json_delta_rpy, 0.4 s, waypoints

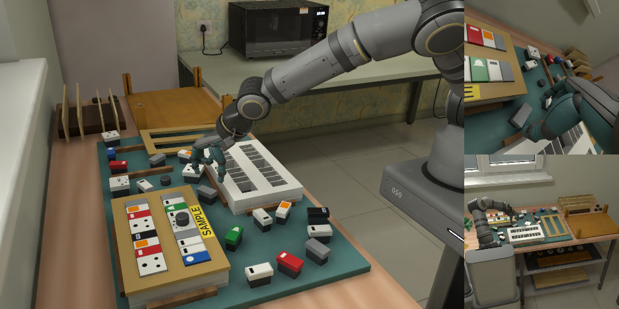R 539 -219 890, 0 0 -100, 56 -83 0, 34, tips 13 8 104, 13 71 105, 5 37 62. Base. Camera 755 488 1321, -32 -83 -46, -93 36 0

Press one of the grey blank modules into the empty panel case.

{"arm": {"position": {"x": 2.6, "y": 1.1, "z": -6.0}, "rotation": {"roll": -0.2, "pitch": -0.1, "yaw": -0.3}, "grip": 0.41, "thumb": {"thumb_x": -0.4, "thumb_y": 0.0, "thumb_z": 0.5}, "index": {"index_x": -0.1, "index_y": 0.2, "index_z": 0.0}, "middle": {"middle_x": 0.0, "middle_y": 0.0, "middle_z": -1.7}}}
